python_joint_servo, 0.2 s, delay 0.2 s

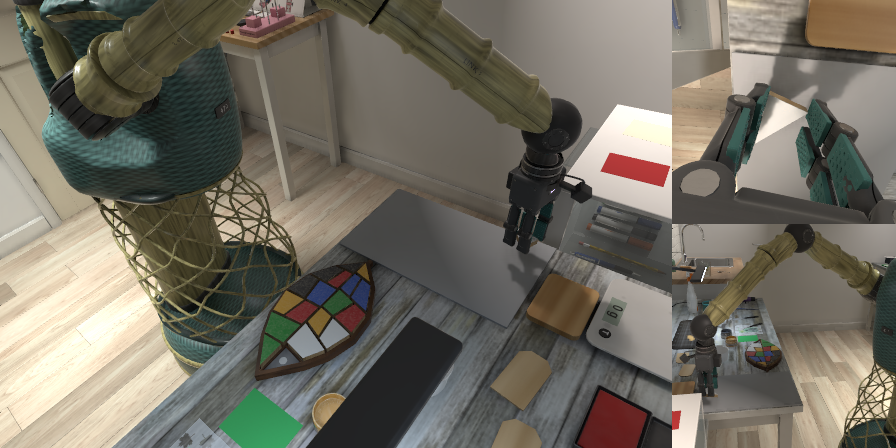R joints 122 -2 9 71 -8 -52 42, 924 -118 66, 1 0 -100, -50 -86 0, 38. Torso joints 531. Camera 868 -811 668, -34 68 -65, 93 36 -10
arm.servo_j([2.131, -0.037, 0.160, 1.232, -0.147, -0.901, 0.736])
arm.gripper.move(0.038)
torso.move(0.531)

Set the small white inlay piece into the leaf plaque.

arm.servo_j([2.242, 0.114, 0.186, 1.493, -0.305, -0.783, 0.410])
arm.gripper.move(0.032)
torso.move(0.532)
